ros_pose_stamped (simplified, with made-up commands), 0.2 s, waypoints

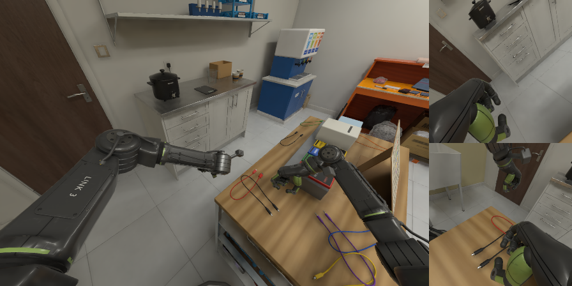R 463 -253 97, -34 14 -93, 41 91 -1, 10, tips 17 29 107, 18 65 108, 6 43 74, -10 40 66, -21 39 60. L 554 56 86, 11 1 -99, -80 -59 -9, 10, tips 17 -29 106, 18 -64 108, 6 -43 74, -10 -40 66, -22 -39 60. Base. Head 4 39. Camera 110 4 629, 77 5 -63, 7 -100 0
right_pose: {position: {x: 0.4626, y: -0.2532, z: 0.0975}, orientation: {x: -0.208, y: -0.960, z: -0.035, w: 0.186}}
right_gripper: {position: 0.0101}
right_thumb: {thumb_x: 0.0175, thumb_y: 0.0291, thumb_z: 0.1067}
right_index: {index_x: 0.0180, index_y: 0.0648, index_z: 0.1080}
right_middle: {middle_x: 0.0060, middle_y: 0.0434, middle_z: 0.0740}
right_ring: {ring_x: -0.0097, ring_y: 0.0400, ring_z: 0.0661}
right_little: {little_x: -0.0215, little_y: 0.0392, little_z: 0.0598}
left_pose: {position: {x: 0.5544, y: 0.0560, z: 0.0860}, orientation: {x: -0.891, y: 0.450, z: -0.045, w: 0.029}}
left_gripper: {position: 0.0096}
left_thumb: {thumb_x: 0.0173, thumb_y: -0.0292, thumb_z: 0.1062}
left_index: {index_x: 0.0176, index_y: -0.0643, index_z: 0.1077}
left_middle: {middle_x: 0.0061, middle_y: -0.0433, middle_z: 0.0743}
left_ring: {ring_x: -0.0099, ring_y: -0.0403, ring_z: 0.0663}
left_little: {little_x: -0.0216, little_y: -0.0392, little_z: 0.0600}
base: {forward: 0.0000, left: 0.0000, turn_left: 0.000}
head: {pan: 0.067, tilt: 0.680}

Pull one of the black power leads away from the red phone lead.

right_pose: {position: {x: 0.4785, y: -0.2391, z: 0.0858}, orientation: {x: -0.126, y: -0.979, z: -0.028, w: 0.160}}
right_thumb: {thumb_x: 0.0175, thumb_y: 0.0289, thumb_z: 0.1067}
right_index: {index_x: 0.0180, index_y: 0.0650, index_z: 0.1080}
right_middle: {middle_x: 0.0059, middle_y: 0.0435, middle_z: 0.0740}
right_ring: {ring_x: -0.0098, ring_y: 0.0400, ring_z: 0.0662}
right_little: {little_x: -0.0213, little_y: 0.0392, little_z: 0.0599}
left_pose: {position: {x: 0.5387, y: 0.0072, z: 0.0759}, orientation: {x: -0.895, y: 0.442, z: -0.053, w: 0.015}}
left_gripper: {position: 0.0098}
left_thumb: {thumb_x: 0.0173, thumb_y: -0.0290, thumb_z: 0.1062}
left_index: {index_x: 0.0171, index_y: -0.0643, index_z: 0.1079}
left_middle: {middle_x: 0.0058, middle_y: -0.0433, middle_z: 0.0749}
left_ring: {ring_x: -0.0100, ring_y: -0.0410, ring_z: 0.0661}
left_little: {little_x: -0.0214, little_y: -0.0392, little_z: 0.0601}
base: {forward: 0.0000, left: 0.0001, turn_left: 0.000}
